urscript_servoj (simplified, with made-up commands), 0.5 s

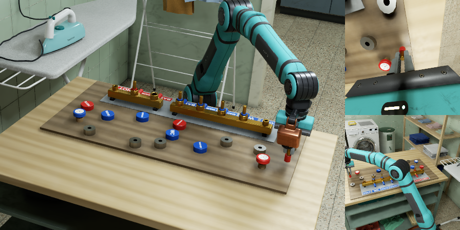R joints -46 26 71 0 82 37, 661 615 77, 0 0 -100, -16 99 0, 10. Base. Camera 2171 1005 1004, -77 -42 -48, -50 86 6
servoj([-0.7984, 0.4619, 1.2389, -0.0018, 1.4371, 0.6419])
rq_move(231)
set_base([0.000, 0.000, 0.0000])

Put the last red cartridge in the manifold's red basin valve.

servoj([-0.7202, 0.3125, 1.3907, -0.0016, 1.4352, 0.5636])
rq_move(254)
set_base([0.000, 0.000, 0.0001])
